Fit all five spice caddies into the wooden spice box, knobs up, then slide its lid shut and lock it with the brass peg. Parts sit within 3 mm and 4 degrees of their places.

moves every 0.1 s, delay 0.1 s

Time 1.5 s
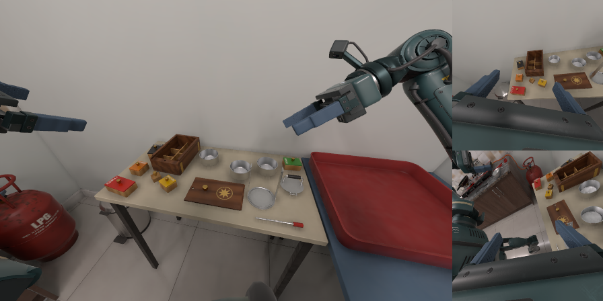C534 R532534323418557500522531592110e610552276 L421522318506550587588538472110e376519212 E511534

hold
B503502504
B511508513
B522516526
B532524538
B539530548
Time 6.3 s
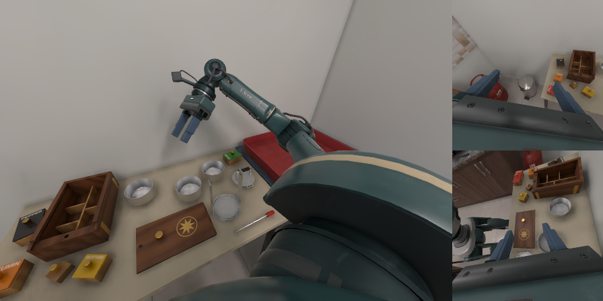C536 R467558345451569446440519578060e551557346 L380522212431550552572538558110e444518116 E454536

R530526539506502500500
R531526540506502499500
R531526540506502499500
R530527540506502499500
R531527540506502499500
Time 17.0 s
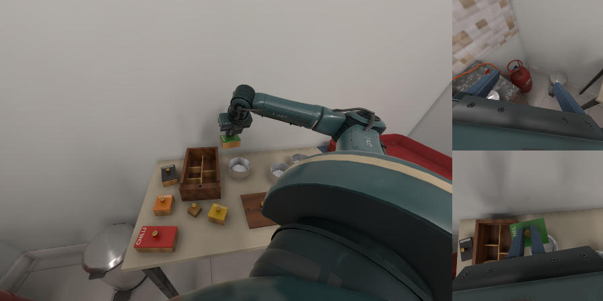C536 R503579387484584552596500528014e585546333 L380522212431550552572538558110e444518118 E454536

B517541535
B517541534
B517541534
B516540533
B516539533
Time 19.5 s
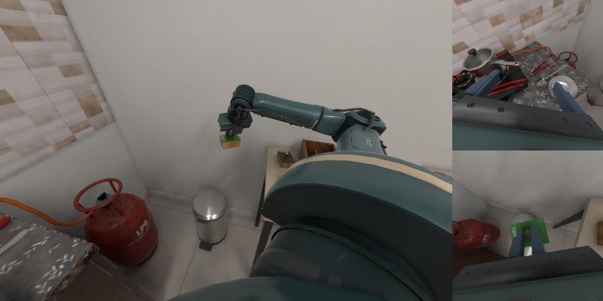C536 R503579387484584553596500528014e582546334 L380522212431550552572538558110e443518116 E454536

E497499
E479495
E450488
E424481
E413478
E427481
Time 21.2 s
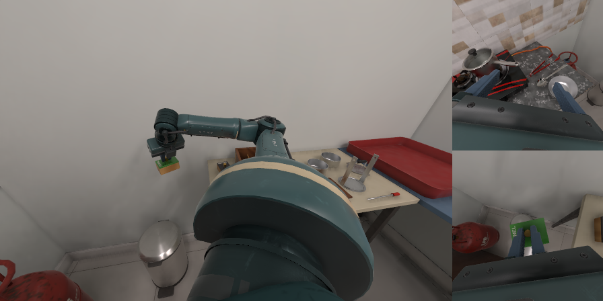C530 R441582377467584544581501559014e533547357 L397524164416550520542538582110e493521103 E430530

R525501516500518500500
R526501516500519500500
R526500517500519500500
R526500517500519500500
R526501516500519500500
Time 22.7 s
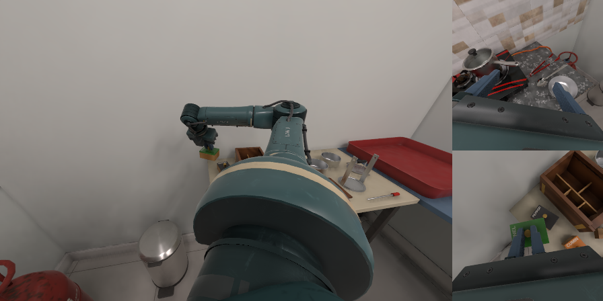C530 R482584402520584550592502460014e544535353 L397524164416550520542538582110e493521103 E430530

R526500514500518500500
R526501514501518500500
R526501514501519500500
R526501514500519500500
R526501514500519500500
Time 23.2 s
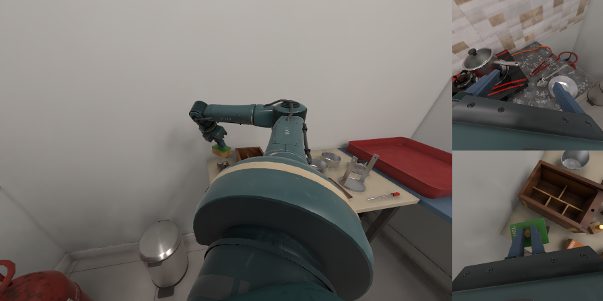C530 R496585410536584540573502431014e544534353 L397524164416550520542538582110e493521103 E430530

R525501513500518500500
R524501513500518500500
R525501513500519500500
R525501513500519500500
R524500513500518500500
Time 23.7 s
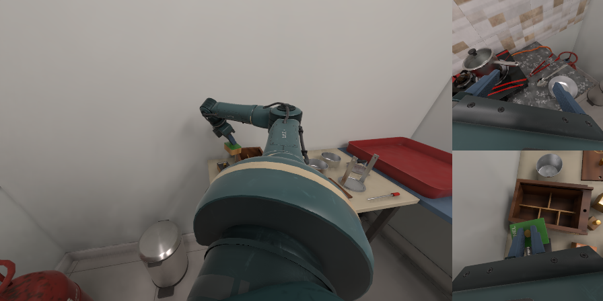C530 R510586417547585525545501411014e542537354 L397524164416550520542538582110e493521103 E430530

R524500513500518500500
R523501513500518500500
R522503512500517500500
R516509508500512499500
R509513504501507499500
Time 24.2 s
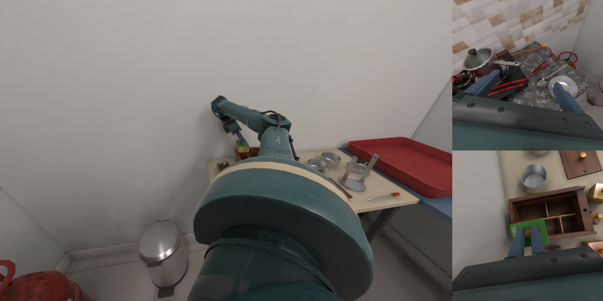C530 R523587423552585508514501401014e536544356 L397524164416550520542538582110e493521103 E430530

R503511502
R501507501
hold
hold
hold
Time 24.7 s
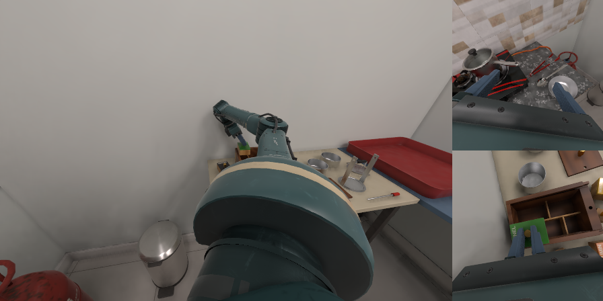C530 R524591424553584506510501401014e534546357 L397524164416550520542538582110e493521103 E430530

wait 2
R502508500499500500500
R504517501
R503522501
R498524501
R496520500
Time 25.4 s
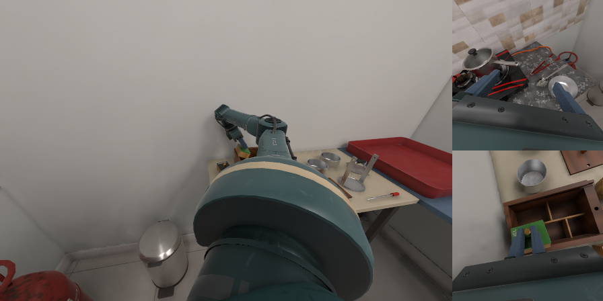C530 R526597425554584506510500400014e534547357 L397524164416550520542538582110e493521103 E430530

R495512500
R497506500
hold
hold
hold
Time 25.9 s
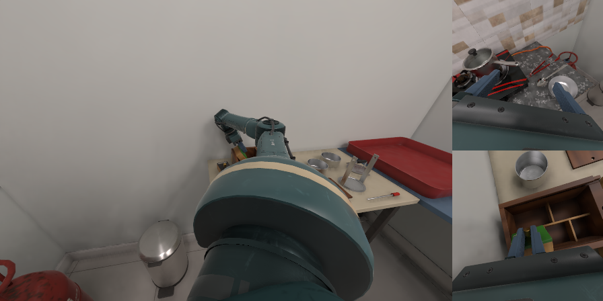C530 R525601424553584506510500401014e533549357 L397524164416550520542538582110e493521103 E430530

R499493500
R500485500
R501479500
R500477499
R499472498500499499500
R498468497500498499500
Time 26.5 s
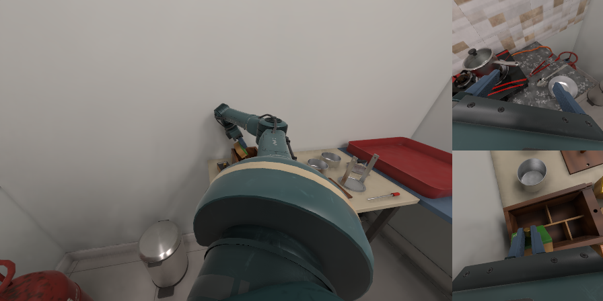C530 R525594424553585506510501401014e534546356 L397524164416550520542538582110e493521103 E430530

R491474495501494498500
R484483493502489496500
R481491492503486495500
R480495492503486495500
R480498492502486496500
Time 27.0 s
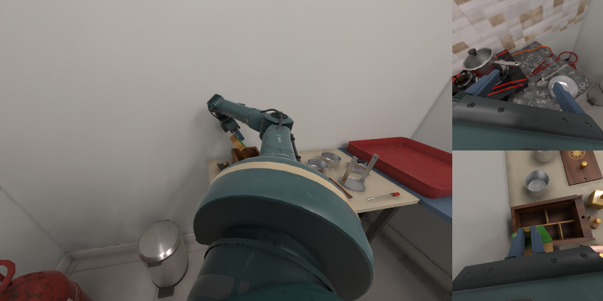C530 R519582421556581517525503403014e538542356 L397524164416550520542538582110e493521103 E430530

R479498492502486496500
R479497492503486495500
R479496492503486495500
R479497492502486495500
R479497493502486496500
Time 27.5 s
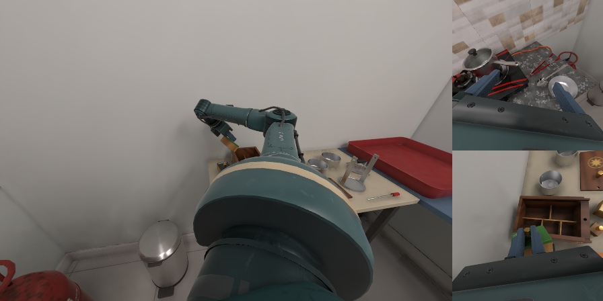C530 R508581417556575535549504413014e539540355 L397524164416550520542538582110e493521103 E430530

R478497493503486496500
R478497492503486495500
R479497492502487495500
R480497493502487496500
R485497494502490497500
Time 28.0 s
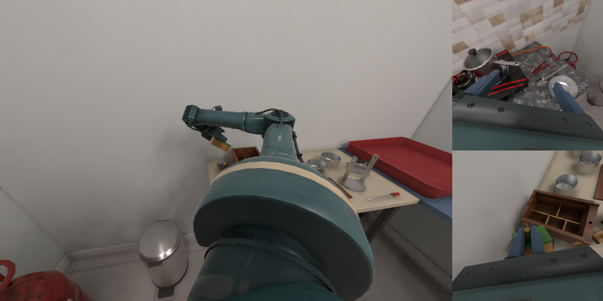C530 R496579413551568552570502429014e538542355 L397524164416550520542538582110e493521103 E430530

R491498496501494498500
R495499498500497499500
hold
hold
hold
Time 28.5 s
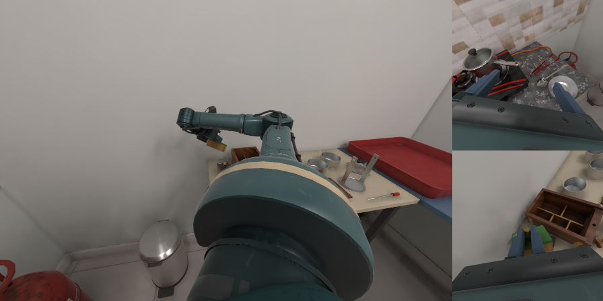C530 R492578411547565559577501437014e537543356 L397524164416550520542538582110e493521103 E430530

B497498497
B489493488
B477486476
B465480465
B456475455
B449472448
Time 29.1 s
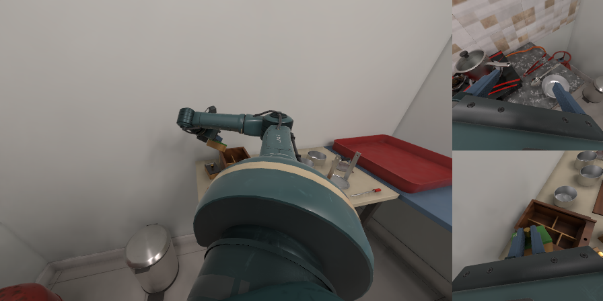C530 R492578411548565559577501436014e538543356 L397524164416550520542538582110e493521103 E430530

B446470445
B445470444
B448472447
B454475452
B463479462
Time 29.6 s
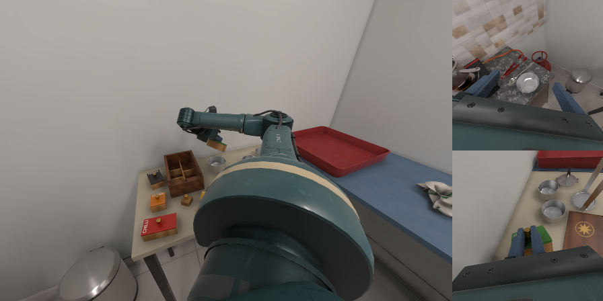C531 R492578411547566559577501437014e537542355 L397524164415550520542538582110e493521102 E430530

B474485473
B486492485
hold
hold
hold
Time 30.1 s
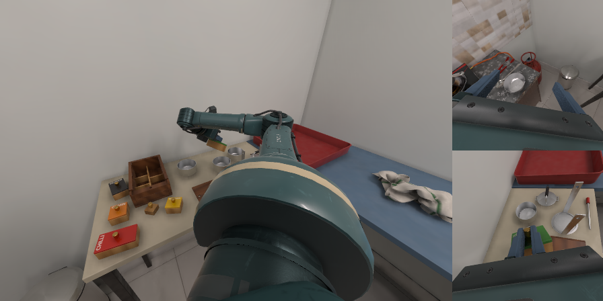C530 R492578411547566559577501437014e537542356 L397524164415550520542538582110e493521103 E430530

hold
hold
hold
hold
E508500
E531501
